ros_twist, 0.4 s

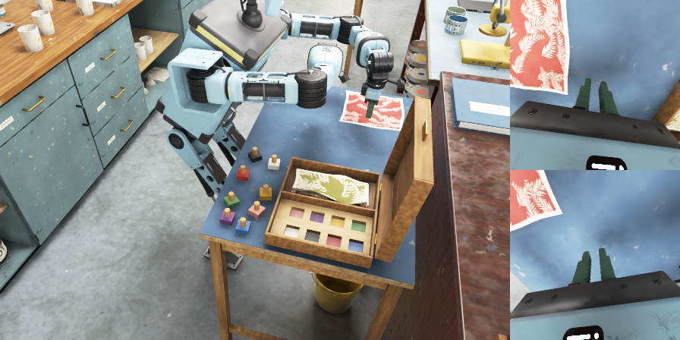R 356 118 113, 0 1 -100, 5 -100 -1, 16. L 547 123 114, 0 1 -100, 5 -100 -1, 16. Base. Camera 673 -1226 996, -30 68 -67, 91 40 0

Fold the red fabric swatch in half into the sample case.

right_twist: {linear: {x: 0.000, y: 0.000, z: 0.000}, angular: {x: 0.00, y: 0.00, z: 0.00}}
right_gripper: {position: 0.016}
left_twist: {linear: {x: 0.000, y: 0.000, z: 0.000}, angular: {x: 0.00, y: 0.00, z: 0.00}}
left_gripper: {position: 0.016}
cmd_vel: {linear: {x: -0.004, y: 0.037}, angular: {z: 0.023}}
